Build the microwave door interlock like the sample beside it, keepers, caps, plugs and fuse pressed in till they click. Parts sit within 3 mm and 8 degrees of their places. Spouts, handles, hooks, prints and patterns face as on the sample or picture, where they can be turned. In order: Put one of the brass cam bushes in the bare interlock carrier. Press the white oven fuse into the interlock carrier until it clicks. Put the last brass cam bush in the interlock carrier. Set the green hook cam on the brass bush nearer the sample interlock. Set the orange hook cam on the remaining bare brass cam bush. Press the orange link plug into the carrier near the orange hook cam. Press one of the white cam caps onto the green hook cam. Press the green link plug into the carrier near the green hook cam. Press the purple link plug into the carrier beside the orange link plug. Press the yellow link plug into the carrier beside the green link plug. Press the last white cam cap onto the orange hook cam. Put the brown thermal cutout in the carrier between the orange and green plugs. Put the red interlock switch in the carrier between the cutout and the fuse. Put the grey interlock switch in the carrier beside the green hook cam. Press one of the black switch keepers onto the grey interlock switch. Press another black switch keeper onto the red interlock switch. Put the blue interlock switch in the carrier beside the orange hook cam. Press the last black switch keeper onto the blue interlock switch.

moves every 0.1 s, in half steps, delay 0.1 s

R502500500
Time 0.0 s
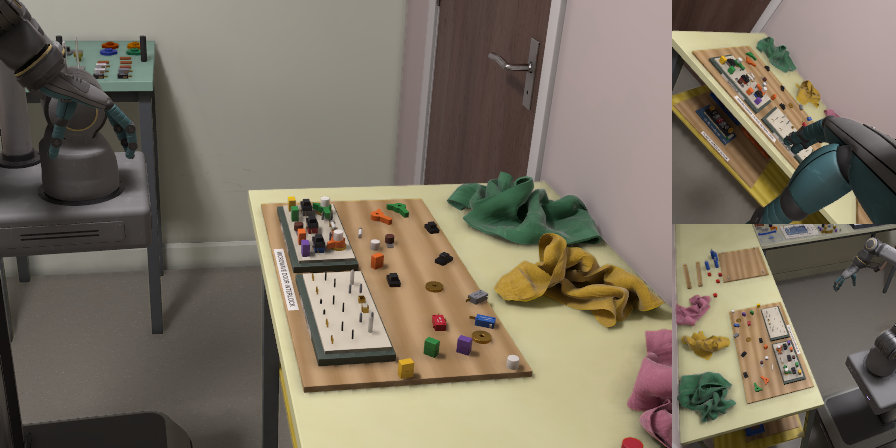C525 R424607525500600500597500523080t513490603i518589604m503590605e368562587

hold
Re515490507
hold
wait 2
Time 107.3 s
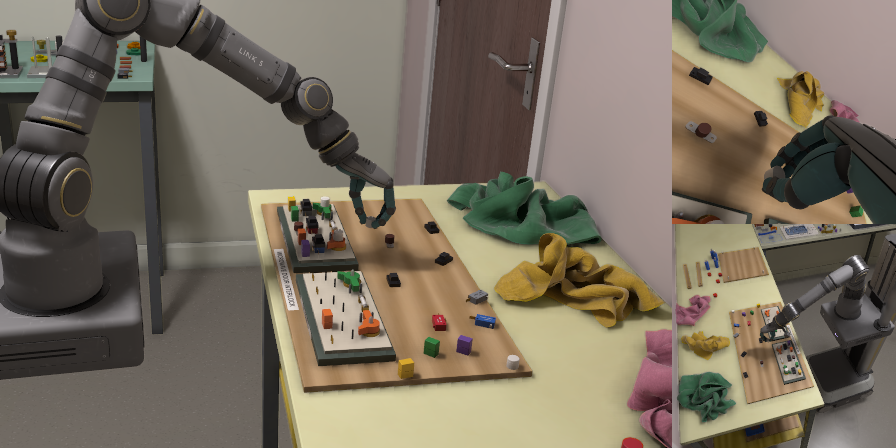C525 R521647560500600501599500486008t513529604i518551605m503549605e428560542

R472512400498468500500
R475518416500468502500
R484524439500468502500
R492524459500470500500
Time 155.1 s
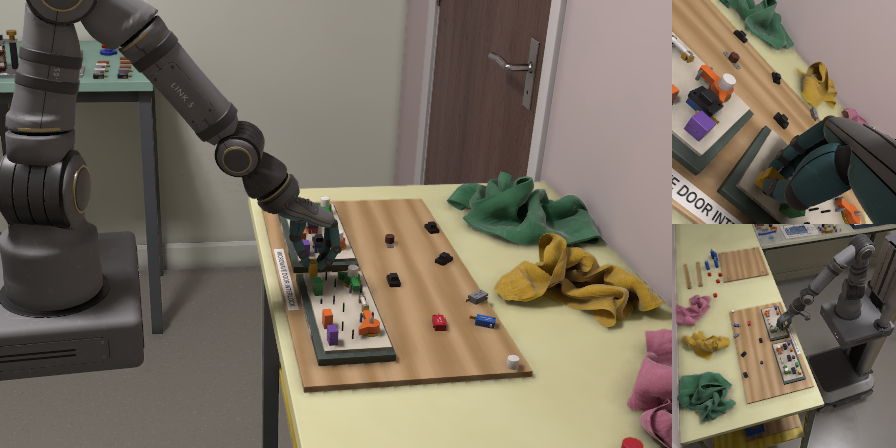C525 R501655542503600500599497512007t513528604i517547605m504548605e419554528

R500510500
R500510500
hold
hold
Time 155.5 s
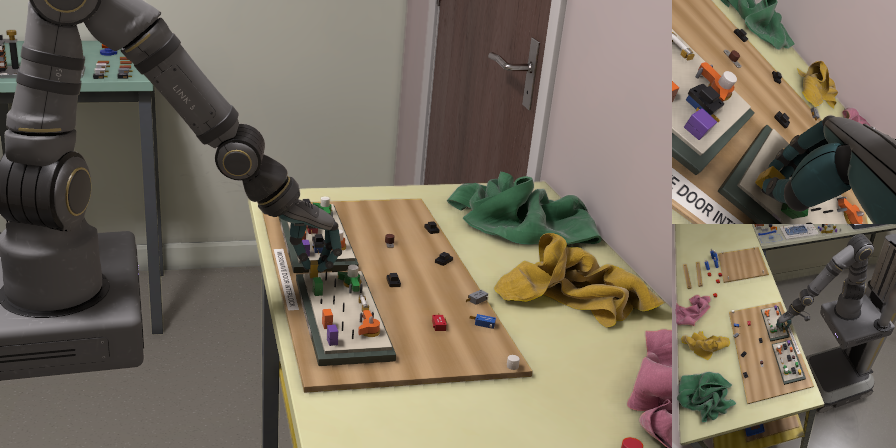C525 R501656542503600500599497512006t513528604i517547605m504548605e420554527

hold
Rm499495498
hold
R498506500t502521491i499486494m500494498
R498510500t504529485i499480490m501491496
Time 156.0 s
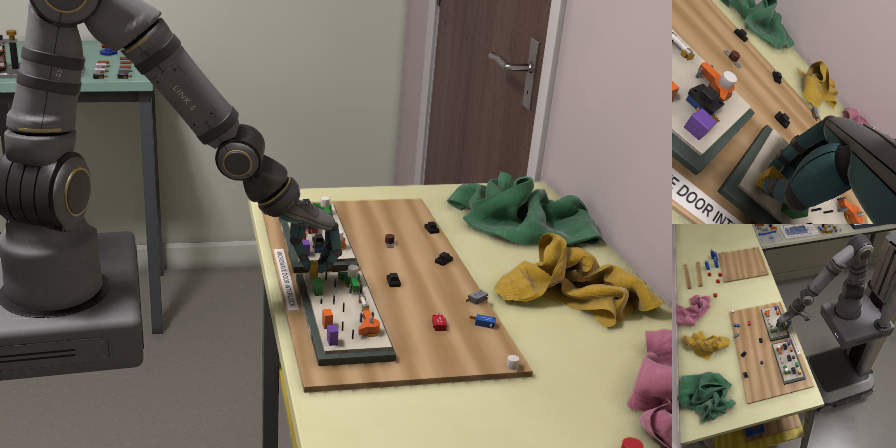C525 R501656542503600500599497512006t513529604i517547605m503548605e420554527

R498514498t504530485i499479490
R498518498i500478489
R498520498
R498522500m501489495
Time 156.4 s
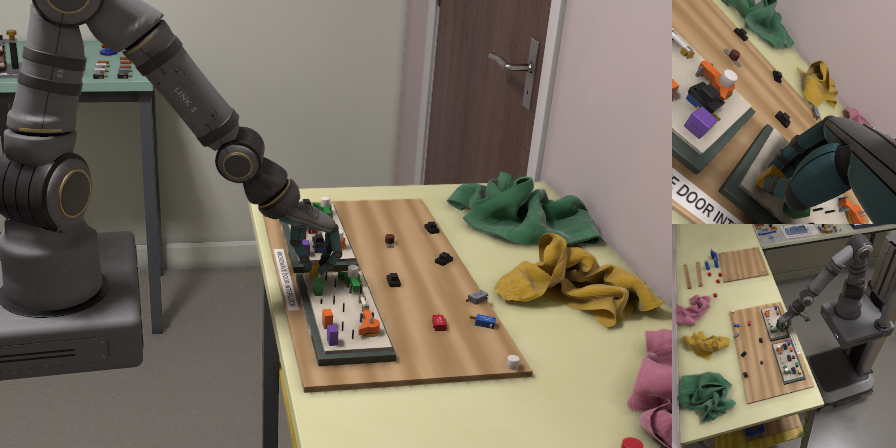C525 R501657542504600500599496512005t513530603i517548605m503548605e422554527

R496524500500500502500
hold
R496520500
R496514500
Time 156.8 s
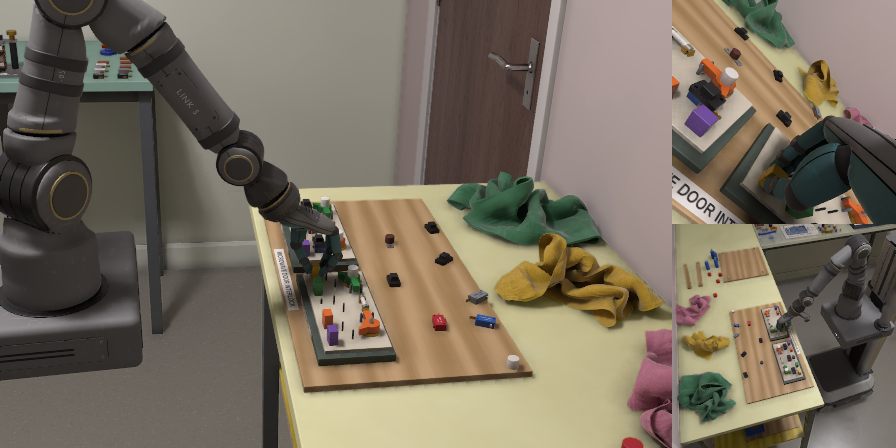C525 R501658542504600501599496512005t513529603i517547605m505548605e423554526

R496510500
R498506500
R498502500
R498502500
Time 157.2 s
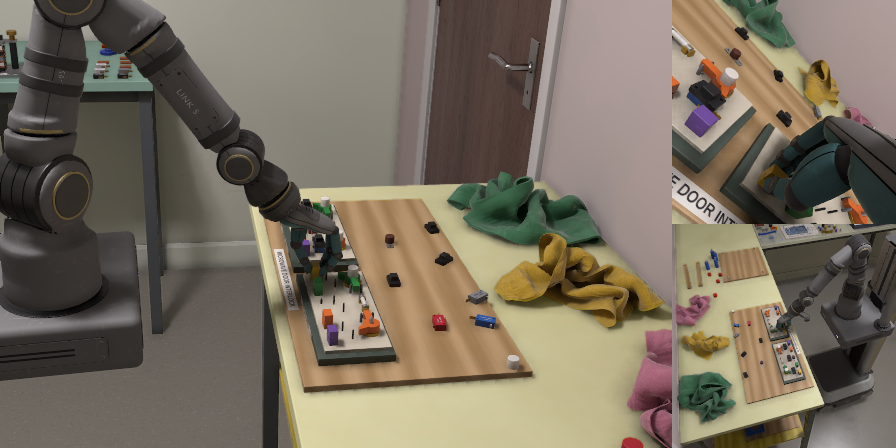C525 R501658542503600501599497512006t513529604i517547605m505548605e422554527

hold
hold
hold
R498508500t504531484i499477488m499489494
R496510500t504532483m499488494
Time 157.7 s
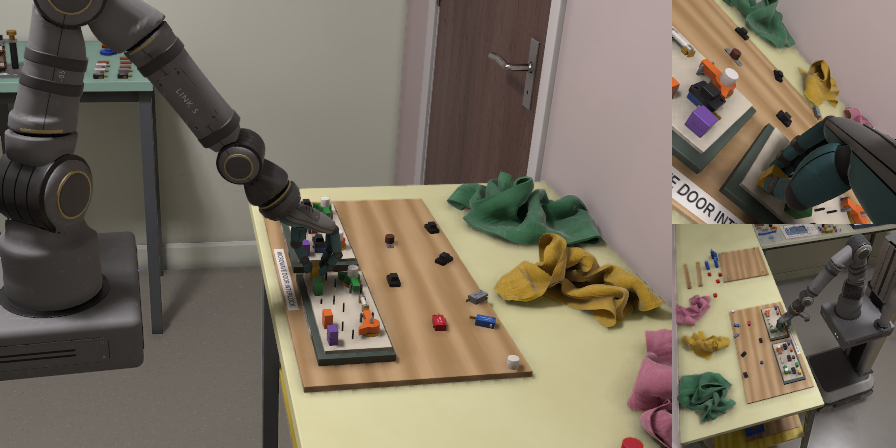C525 R501658542503600501599497512006t513529604i517547605m505548605e422554527

R496514500i499476487
R496516500
R496520498
R494522499
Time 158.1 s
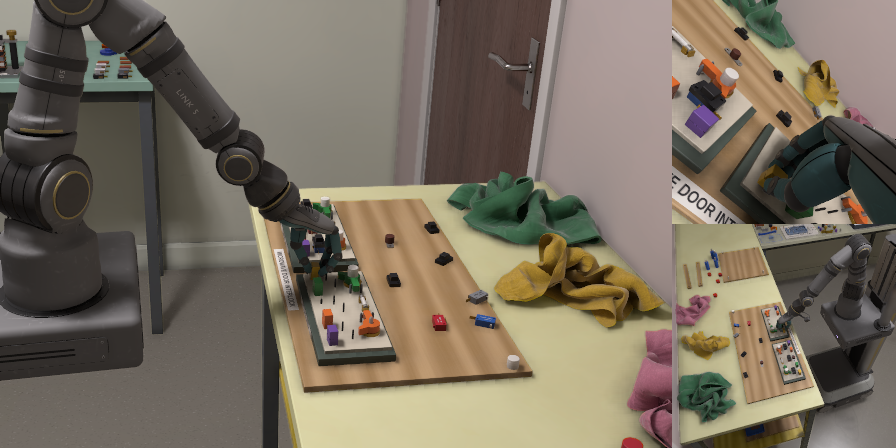C525 R501658542504600501599496512005t513529603i517547605m504548605e423554527

hold
hold
R496512500
R498506500
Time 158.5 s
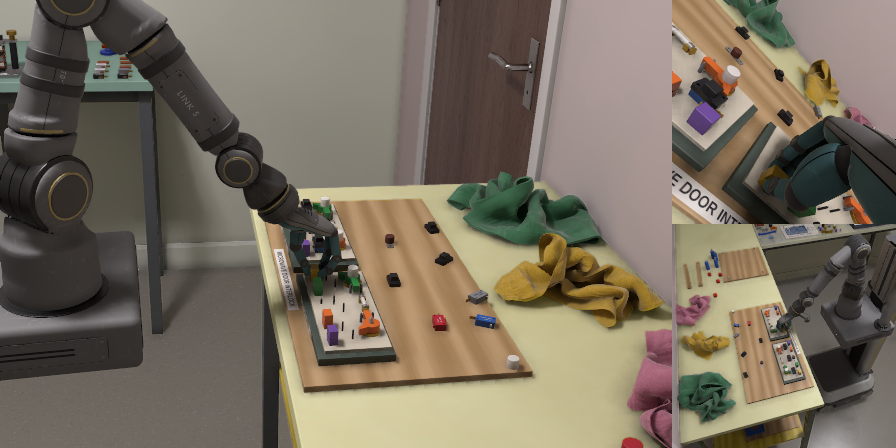C525 R501659542504600501599496512005t513529604i517547605m504548605e423554526

R498502500
R500498500
hold
hold
